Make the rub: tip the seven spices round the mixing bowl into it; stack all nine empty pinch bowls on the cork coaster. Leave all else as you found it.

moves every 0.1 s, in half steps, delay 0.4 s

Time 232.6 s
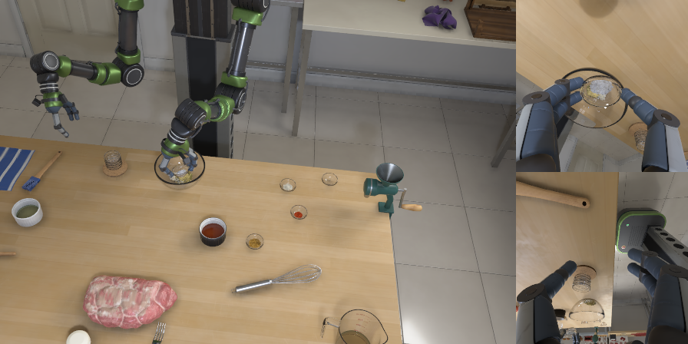C548 R342822595527596497509501600074t500454645i512544646m488545647e387811664 L450817542511599505414512450052t500534645i512467646m488465647e490801615

R502498501
L500502506
hold
hold
hold
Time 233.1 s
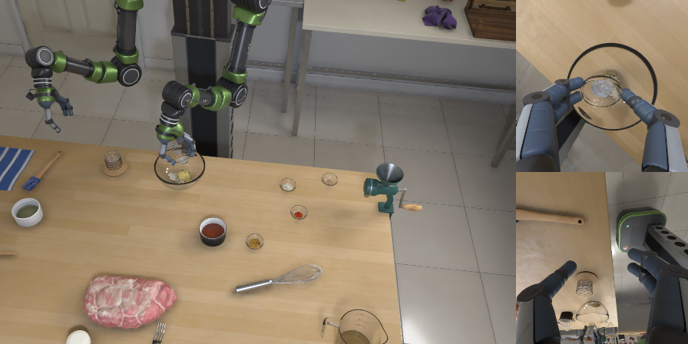C548 R337821598526597496515500599074t500454645i512544646m488545647e384811664 L449821557528596492417520448052t500534645i512467646m488465647e490807632

hold
hold
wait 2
L504498501
hold
hold
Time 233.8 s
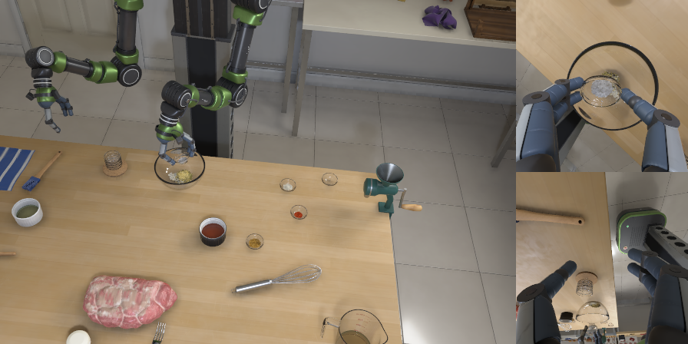C548 R337821598526597496515500599074t500454645i512544646m488545647e384811664 L449821557528596492417521448052t500534645i512467646m488465647e490808633

hold
L504500501493500489500
L506500500484500478500
L506502500470502461500
L506504500460502447500
L504504501453504437500
L503504503452504434500
L498502506450504433500
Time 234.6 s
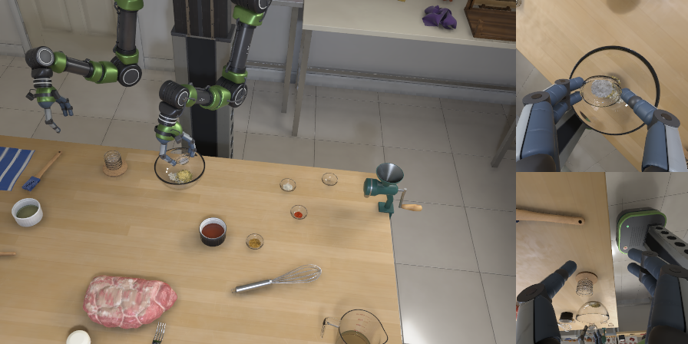C548 R337821598526597496515500599074t500454645i512544646m488545647e384811664 L450821557536593487419524447052t500534645i512467646m488465647e489808633

L493504508449506435500
L489506513447506435500
L486504517447506435500
R504498501 L484498516447506437500
L484488516447506437500
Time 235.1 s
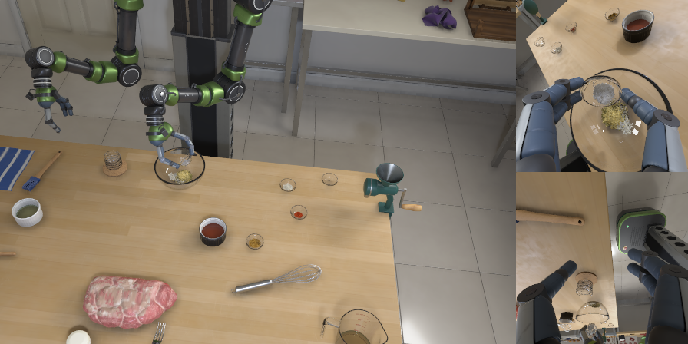C548 R337821598526597496515500599074t500454645i512544646m488545647e385811664 L451821556570559460432539438052t500534645i512467646m488465647e487809641

L485470514447504437500
L487454515446504439500
L489446513453504445500
L492448512459504451500
L496464507472502468500
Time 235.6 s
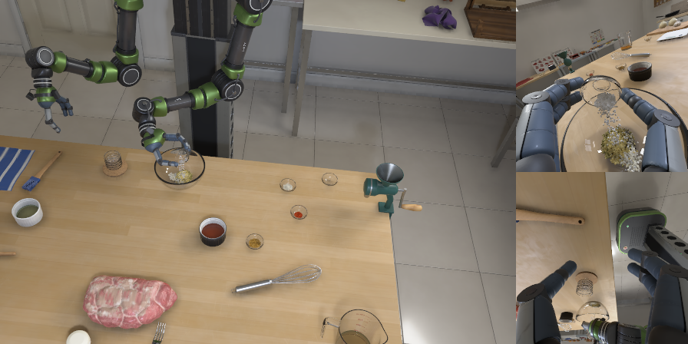C548 R337821598526597496515500599074t500454645i512544646m488545647e385811664 L448820559584502445449541424052t500534645i512467646m488465647e486809645

hold
L501492503
hold
hold
hold
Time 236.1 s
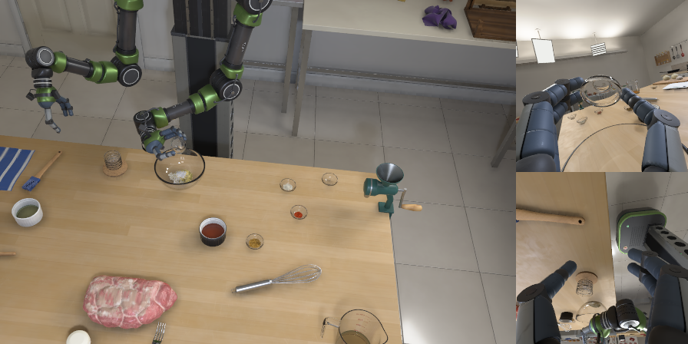C548 R337821598526597496515500599074t500454645i512544646m488545647e385811664 L446810561575458449460533414052t500534645i512467646m488465647e485809645

L506504500514500515500
L509508497528498530500
L511514493543498550500
L504516493553498559500
L479516500560500563500
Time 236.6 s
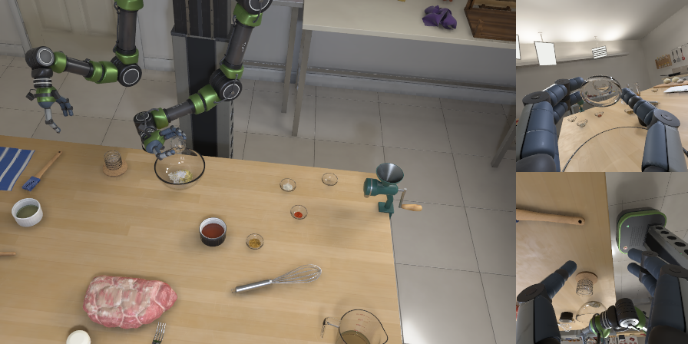C548 R337821598526597496515500599074t500454645i512544646m488545647e385811664 L446809561575457450461532414052t500534645i512467646m488465647e485809645

L449514507564504563500
L422512515566508561500
L404512517567510559500
L397512519567512559500
L395512519567514559500
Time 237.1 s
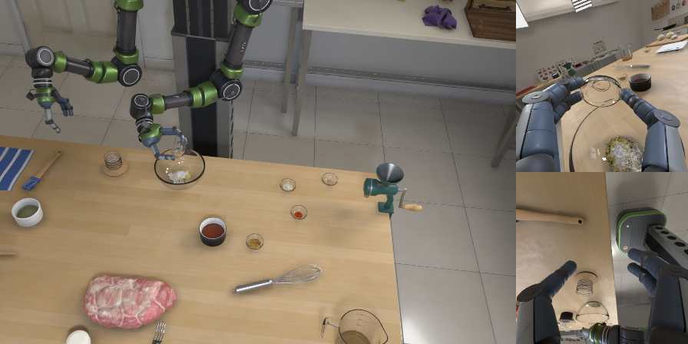C548 R337821598526597496515500599074t500454645i512544646m488545647e385811664 L445814559583506444448543427052t500534645i512467646m488465647e485809645

L395512519569514560500
L395514519569512560500
L398514518569512560500
L398516518569512560500
L398516518569512560500
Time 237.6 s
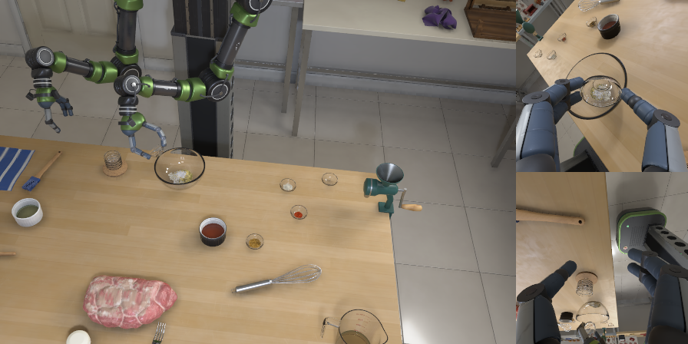C548 R337821598526597496515500599074t500454645i512544646m488545647e385811664 L424818563563564456423545455052t500534645i512467646m488465647e474804638

L400518516568512557500
L409516515563510554500
L423516511554508547500
L444510509541506536500
L467506506526502523500
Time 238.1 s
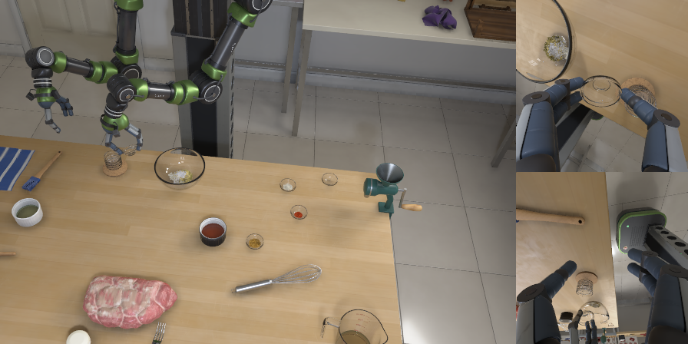C548 R337821598526597496515500599074t500454645i512544646m488545647e385811664 L400823568525596493405524481052t500534645i512467646m488465647e466798626

L484504503515500513500
L495502503506500506500
hold
hold
hold
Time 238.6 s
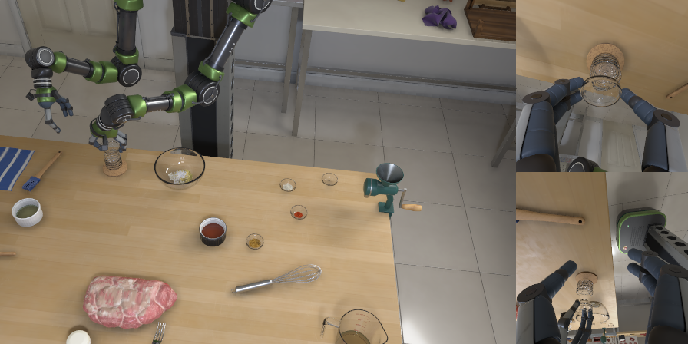C548 R337821598526597496515500599074t500454645i512544646m488545647e385811664 L386825570499597524400502490052t500534645i512467646m488465647e464792617

L502512501
L502524501
L502538501
L502542501499500502500
L502538501
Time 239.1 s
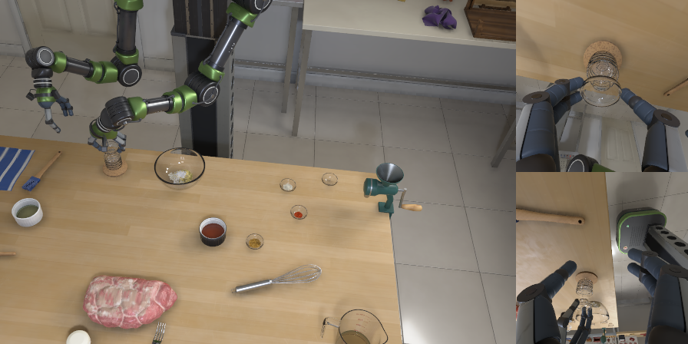C548 R337821598526597496515500599074t500454645i512544646m488545647e385811664 L385826570498597526400500491052t500534645i512467646m488465647e464792616

L502528501t500493499i500505499m500506499
L502516501t500498500i500502500m500502500
L504508501t500501500i500499500m500499500
L503504503t500502500i500498500m500498500
Lt500503500i500496500m500497500
